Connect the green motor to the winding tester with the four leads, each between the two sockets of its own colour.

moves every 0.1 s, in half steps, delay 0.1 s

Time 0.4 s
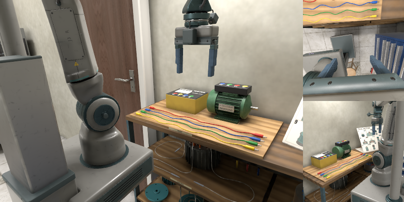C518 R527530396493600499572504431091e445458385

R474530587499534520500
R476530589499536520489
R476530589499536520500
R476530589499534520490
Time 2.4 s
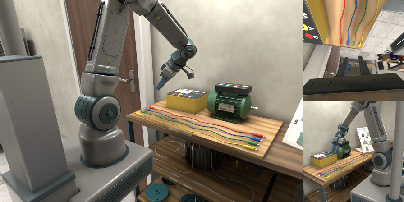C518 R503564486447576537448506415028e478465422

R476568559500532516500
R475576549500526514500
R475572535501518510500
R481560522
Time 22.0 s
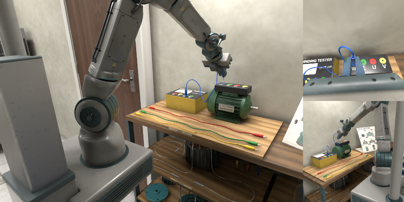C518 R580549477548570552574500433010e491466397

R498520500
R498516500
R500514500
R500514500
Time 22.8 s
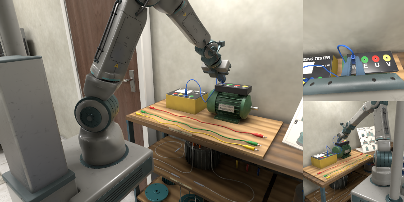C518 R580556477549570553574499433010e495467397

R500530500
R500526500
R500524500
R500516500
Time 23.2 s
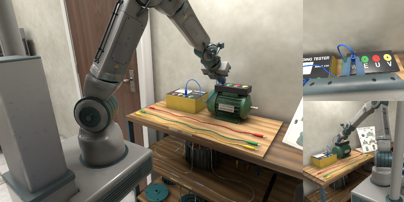C518 R580556477550568554574499432010e496468396

R500506500
R500500500
R500496500
hold
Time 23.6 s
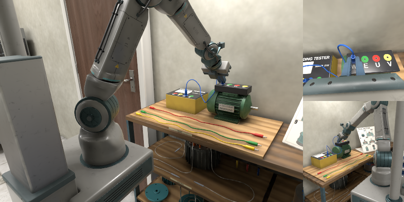C518 R580556477548570552574500433010e495468397

hold
R498498500500500500512
hold
hold
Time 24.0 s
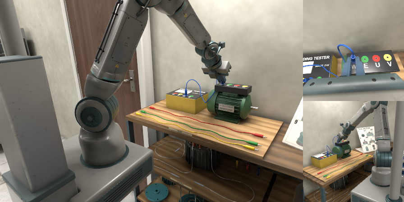C518 R580556477548571552574500433022e495467398

R500500498
hold
hold
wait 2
R480476483
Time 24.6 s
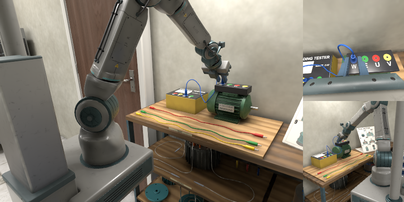C518 R580556477548571552574500433022e495467397

R458454466499502504500
R434450463500510514500
R425468475499516524500
R424486492498520530500
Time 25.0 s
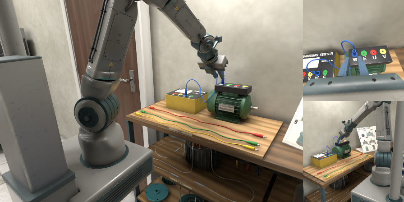C518 R570549471546573550571504429022e480461396

R430496498498522532500
R435504503499522534500
R439508506499522534503
R438512510497524534500
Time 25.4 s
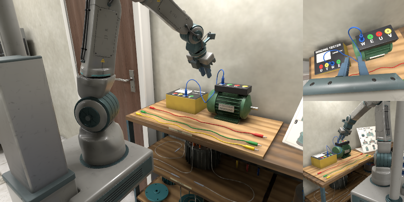C518 R558548471537582544558516421022e472460399

R438514512497524534500
R440516514498522532500
R442516512498522532500
R442518514499522534500
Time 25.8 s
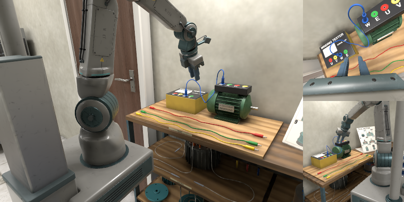C518 R544551473522590537537527411025e469459402

R442518514499522534500
R442518514499522534500
R440516514498522532503
R440516514498522532500
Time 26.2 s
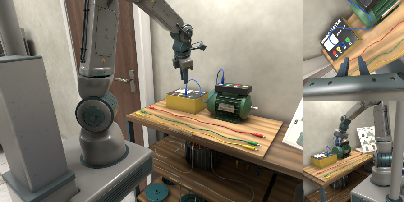C518 R533554476508594534517533407025e470459402

R442516514498522532500
R443516514499522534500
R443516514499522534500
R443518514500524532500e520504499
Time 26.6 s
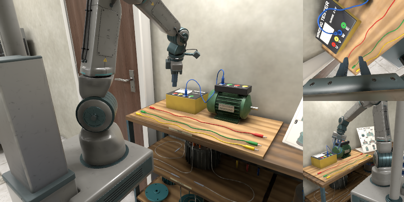C518 R520557479490594533492533406028e473460404

R442518514498524532500e520504499
R445520515498522532500
R445522515499522534500
R447528515499522534500
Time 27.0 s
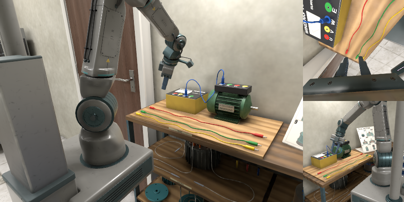C518 R508561482475590535469527409028e478461404

R449530515500522532500
R453532518500522532500
R455536518498524532500
R459540517498524532500
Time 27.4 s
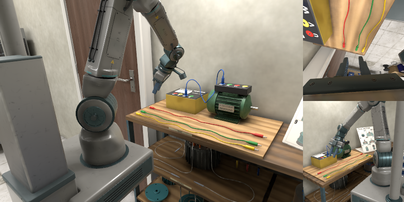C518 R498568486460583540450517415028e486464405

R463544517500522532500
R467554518500520530500
R471560518499518524500
R477558517500512516500
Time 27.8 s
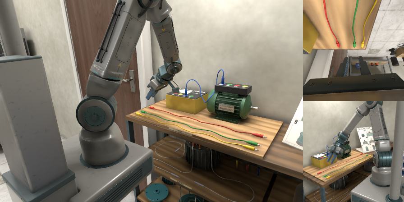C518 R490578489450573546435503424028e500471408

R484548514
R491530507
hold
hold
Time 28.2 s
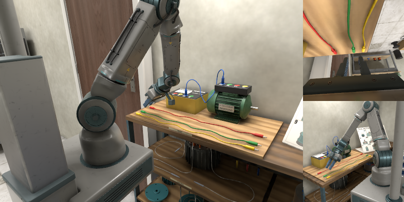C518 R487586492448570548432500427028e507475410

hold
hold
hold
R491516509
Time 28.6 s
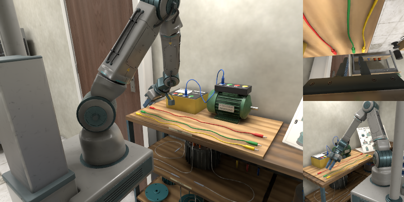C518 R487586492448571548432500427028e507475410

R481532518500498500500
R477542523
R477540521
R480532515
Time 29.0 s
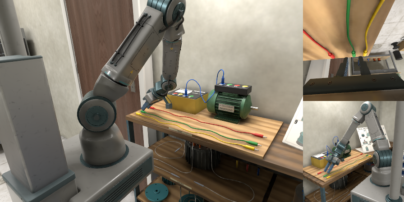C518 R483593496448571548433500426028e513481415

R486522510
R493512505
hold
hold
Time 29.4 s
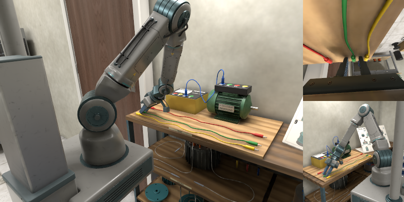C518 R481596497448571548433500426028e516484417

R500498500500500500472
hold
R500500500
hold
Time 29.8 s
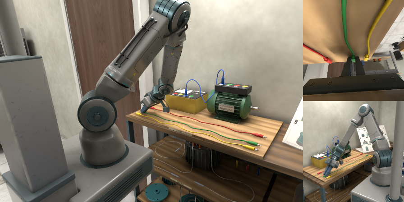C518 R481596497448571548433500426010e516484417

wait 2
R500466500498498498500
R498432500499494492500e431442484
R496418499500486482500e407428483
R496428497502480474500
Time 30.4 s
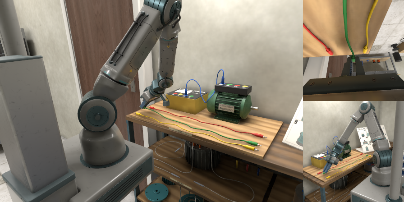C518 R481586497450574545436504423010e504475415

R500438500502478470500
R500444500502478468500
R502446498502478468500
R506446497502478468500
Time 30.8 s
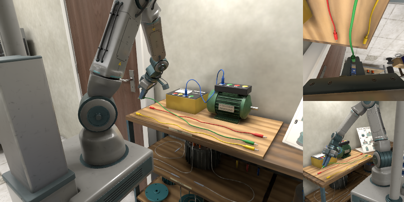C518 R481574497461583539452518414010e485464413

R512448498502478470500
R521452497502476468500
R529458496500476468500
R535462495500478468500
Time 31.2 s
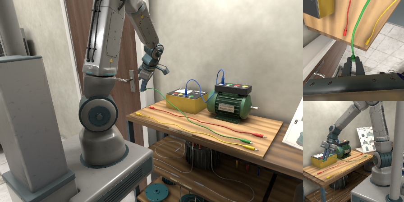C518 R485564496475590535472528408010e472460409

R543468496502478470500
R549474495502478468500
R551482493502478468500
R551488493502478468500
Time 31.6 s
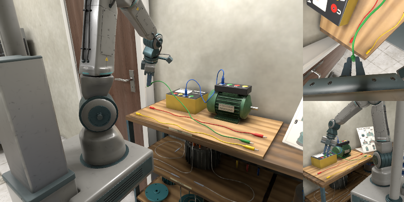C518 R494558495490594533493533406010e466459407

R555492494500478468500
R557496494500478468500
R555498494502478468500
R556498492502478468500
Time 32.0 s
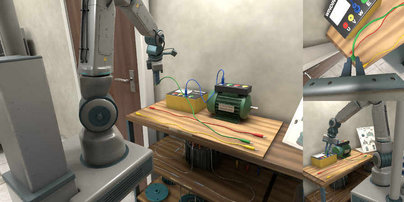C518 R506557493505594534516532407010e465459407

R556496492502478468500
R556496492502478468500
R555496494503478466500
R557498494503478466500
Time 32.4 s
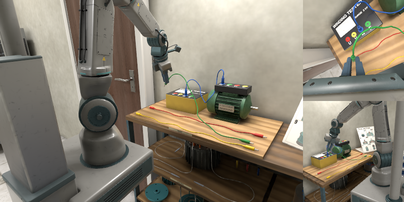C518 R517557492521590537538528412010e464459406

R557498494500478468500
R558498492500478468500
R558500492502478468500
R557504494502478468500
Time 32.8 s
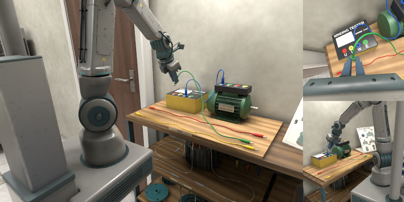C518 R529556490534584542557518420010e466459406

R559508498502478468500
R555512499502480468500
R542516500501484476500
R528518504502490486500
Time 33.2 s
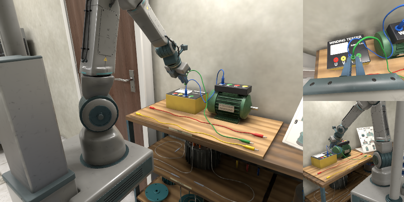C518 R540559490544575549570505429010e470460408

R524518503501494490500
R522518505501494490500
R522522505499494490500
R521530507499496494500e503512549
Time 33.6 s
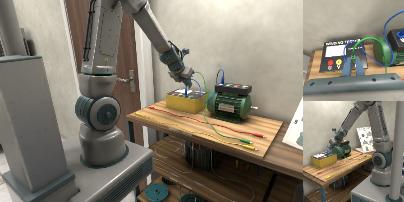C518 R544563491547572552574501433010e471461415

R517534508e506512547
R509520505500500498500e504508529
hold
hold
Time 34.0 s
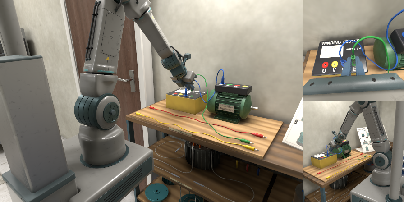C518 R546568492547571552574500433010e472463422

hold
R500502500
R498506500
R496512501
R498514502
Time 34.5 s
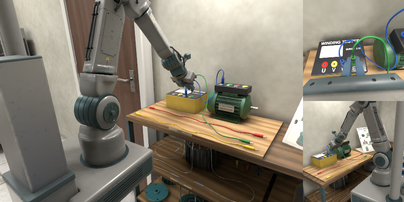C518 R546568492547571552574500433010e472463423

R500512500
R500512500
R500512502
R500514500
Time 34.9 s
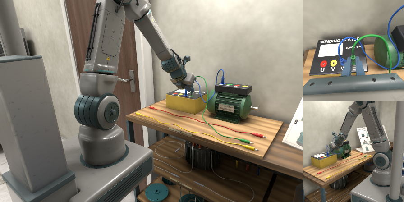C518 R546571492547571552574500433010e472464424

R500516500
R500518500
R500520500
R500526500
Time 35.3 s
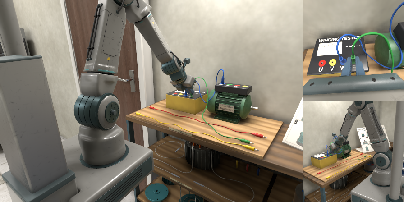C518 R546573492548570553574500433010e473465427

R500532500
R500526500
hold
R500516500
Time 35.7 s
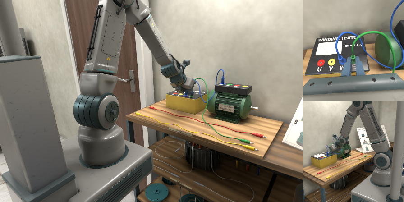C518 R546574492549568554574500433010e473465429

R500508500
R500502500
R500498500
hold
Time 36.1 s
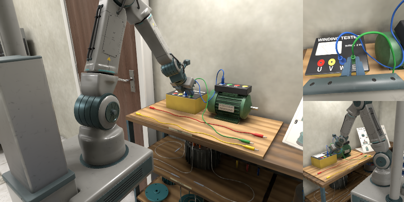C518 R546574492548570553574500433010e473465428

hold
hold
hold
R498498500500500500512
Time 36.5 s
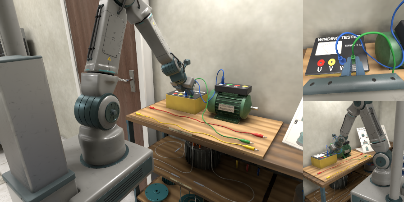C518 R546574492547571552574500433010e473465427

R498500500
hold
hold
hold
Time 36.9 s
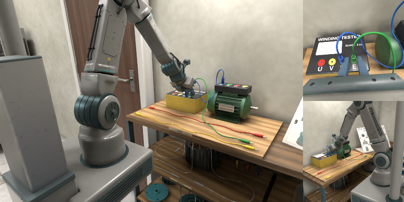C518 R546574492547571552574500433022e473465427

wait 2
R487476480
R475456462498498500500
R477460464
Re500492468
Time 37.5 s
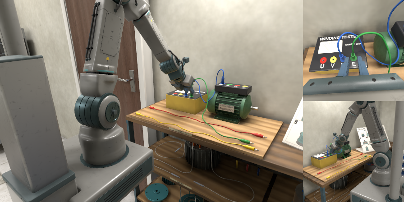C518 R542568488547571552575499434022e469461418

hold
Re514500486
hold
Re514500486
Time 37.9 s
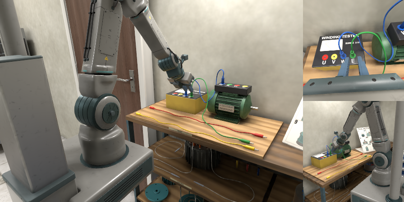C518 R542568487547571552575499434022e471461416

hold
Re514500486
hold
Re514500488
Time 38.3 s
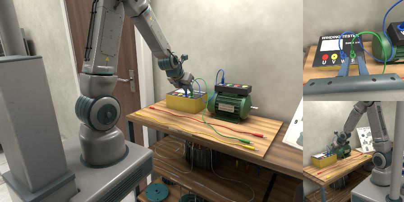C518 R542568487547571552575499434022e473461414

R498500500
R499492482494496501500
R495480461484488500500
R500472443474484498500
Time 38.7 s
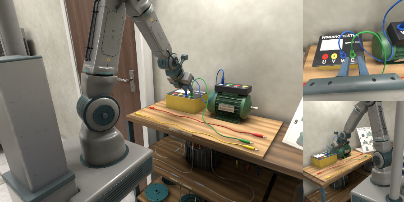C518 R542567485546573551576497435022e473460409

R504478440470480498500e479492459
R510486445468478500503e483496473
R511492449468476500500e490498484
R516494446468478498500
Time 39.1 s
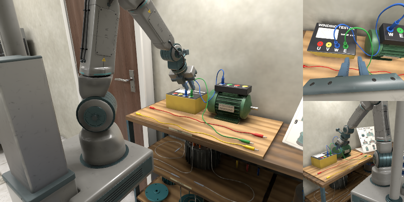C518 R542563474540582541585484449025e469459402

R520498446468478498500
R519498448468478498500
R523500449468478498500
R523502449468478498500
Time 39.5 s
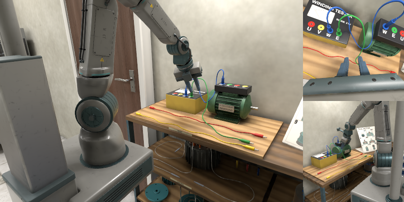C518 R546562463535590527591474468025e470459401

R523504449466478499500
R525504449466478499500
R525504451468478498500
R523502451468478498503
